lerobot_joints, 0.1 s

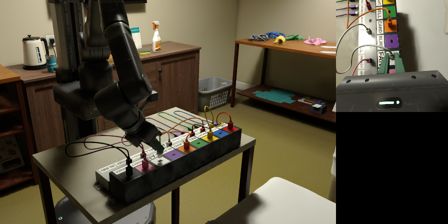R joints 20 62 61 37 75 54, 616 -118 120, -1 61 -79, 100 1 0, 12. Torso joints 543. Base. Camera 1253 -632 566, -70 61 -38, 66 75 0
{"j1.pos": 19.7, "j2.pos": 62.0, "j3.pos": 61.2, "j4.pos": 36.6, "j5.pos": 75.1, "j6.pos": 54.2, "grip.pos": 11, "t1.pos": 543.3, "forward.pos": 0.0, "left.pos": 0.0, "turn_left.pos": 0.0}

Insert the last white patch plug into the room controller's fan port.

{"j1.pos": 19.7, "j2.pos": 62.5, "j3.pos": 61.1, "j4.pos": 36.6, "j5.pos": 74.8, "j6.pos": 54.0, "grip.pos": 0, "t1.pos": 543.2, "forward.pos": 0.1, "left.pos": 0.0, "turn_left.pos": 0.0}
